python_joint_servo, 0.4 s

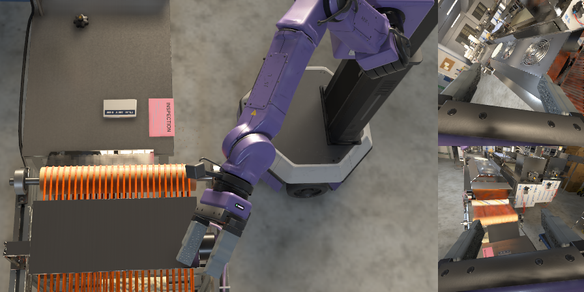R joints 140 67 53 105 8 -44 104, 541 -154 1194, 36 91 -18, 90 -29 33, 94. L joints 141 -4 -63 87 -5 2 161, 516 729 1228, 44 88 -19, 38 -37 -85, 94. Torso joints 684. Camera 586 917 2195, -11 -38 -92, -99 6 9
right.servo_j([2.439, 1.162, 0.926, 1.833, 0.139, -0.774, 1.812])
right.gripper.move(0.094)
left.servo_j([2.454, -0.061, -1.092, 1.519, -0.093, 0.031, 2.816])
left.gripper.move(0.094)
torso.move(0.684)

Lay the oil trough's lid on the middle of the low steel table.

right.servo_j([2.438, 1.162, 0.926, 1.835, 0.138, -0.772, 1.811])
left.servo_j([2.388, 0.046, -1.055, 1.545, -0.699, 0.713, 2.871])
